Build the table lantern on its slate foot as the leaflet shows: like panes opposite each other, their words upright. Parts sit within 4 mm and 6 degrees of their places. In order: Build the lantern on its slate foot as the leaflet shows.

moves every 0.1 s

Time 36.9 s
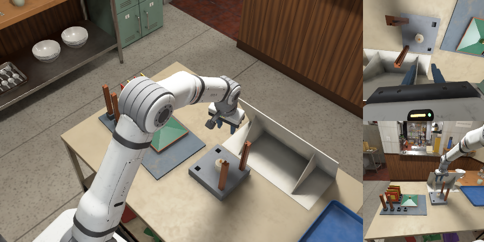C549 R533747452511598517414500552040e476640380

R445497525500483500500
R445498524500482501500
R445497524500482501500
R445497524500482501500
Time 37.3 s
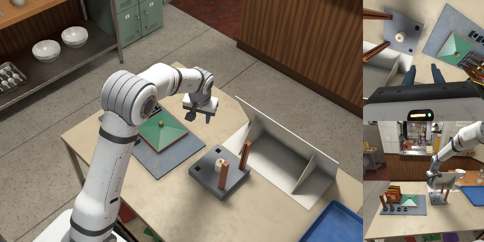C549 R511746462506598519404500529040e467638383

R444498524501482500500
R445498524501481500500
R445498523500481500500
R445498523500481501500
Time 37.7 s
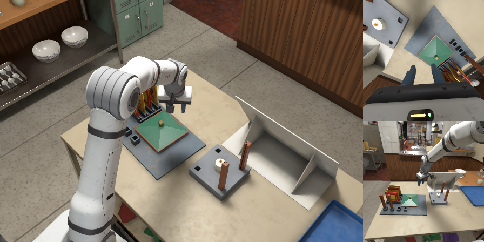C549 R489745472502598520400501503040e459637386

R445500523500481501500
R445500524500481501500
R445501524500481500500
R445501525501481500500
